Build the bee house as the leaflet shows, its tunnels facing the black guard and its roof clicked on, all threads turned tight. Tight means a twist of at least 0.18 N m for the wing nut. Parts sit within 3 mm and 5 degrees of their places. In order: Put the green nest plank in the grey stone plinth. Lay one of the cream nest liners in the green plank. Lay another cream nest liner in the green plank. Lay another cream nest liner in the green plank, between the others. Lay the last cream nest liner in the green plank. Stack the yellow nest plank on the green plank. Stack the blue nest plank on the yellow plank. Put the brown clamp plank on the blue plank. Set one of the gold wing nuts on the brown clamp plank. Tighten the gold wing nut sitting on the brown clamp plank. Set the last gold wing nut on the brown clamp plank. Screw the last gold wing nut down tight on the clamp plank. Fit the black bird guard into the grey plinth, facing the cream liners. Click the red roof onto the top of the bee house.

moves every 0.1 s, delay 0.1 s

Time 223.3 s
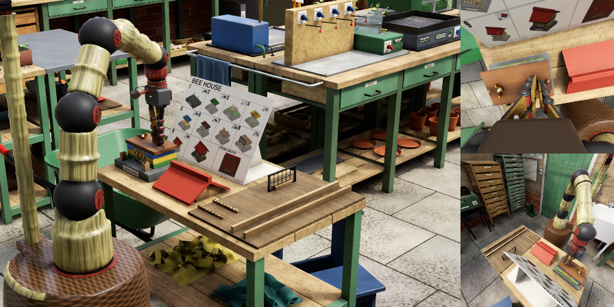C521 R439703813501600499555499417004e411598719

R499497499501508500500
R499497499501508500500
R499497499500508500500
R500498499500498500500
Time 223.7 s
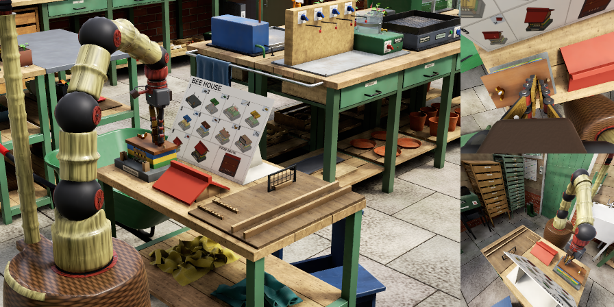C521 R439703813501600500548499412004e411598719

hold
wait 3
R500498499500500500510
hold
hold
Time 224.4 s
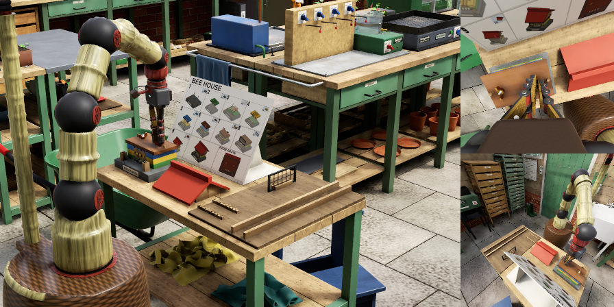C521 R439703813501600499550499413004e411598719

hold
hold
hold
hold
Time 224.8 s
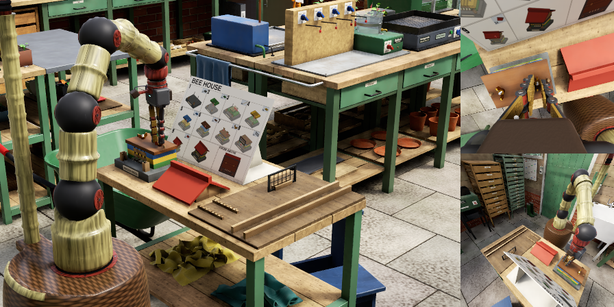C521 R439703814501600499550499413014e411598719

hold
R500492498503499499500
R501485498506499498507
R506481495511499497500
R512484491515499495500
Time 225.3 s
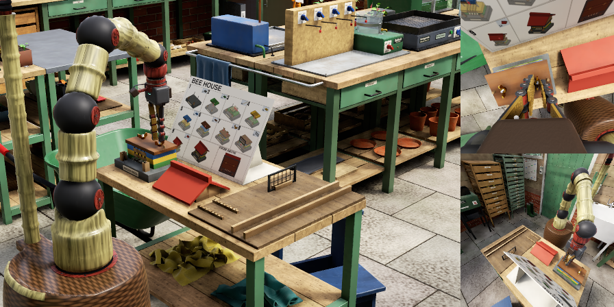C521 R440700813503600505551503414014e411596716

R521488487517499493500
R529490483518498492500
R540491480517498491500
R548492476515498489500
